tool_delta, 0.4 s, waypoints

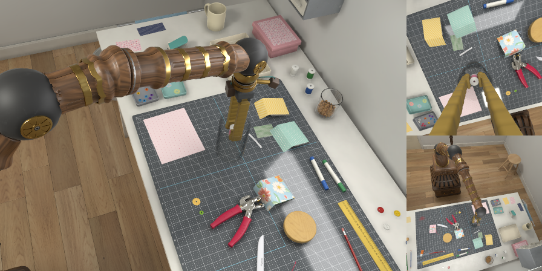R 154 1029 735, 0 100 0, 20 0 -98, 23. Camera 1167, 4 82 57, 100 -5 0

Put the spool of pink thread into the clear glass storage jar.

R500500577500500500494
